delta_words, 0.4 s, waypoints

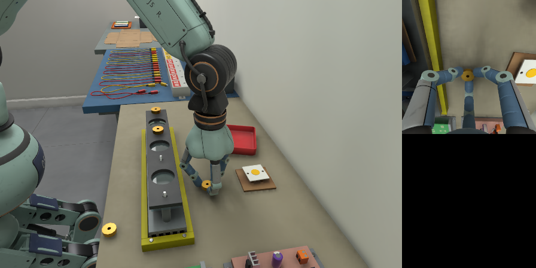R 21 397 442, 1 100 0, 96 -1 -26, 21, tips 0 -21 145, 15 9 144, -15 9 144. Base. Camera 414, 1 52 85, 100 -1 0

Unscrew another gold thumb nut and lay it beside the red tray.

R left 18 up 81 away 14 cw 16 open 12t500495502i507504502m493503503 B500500500
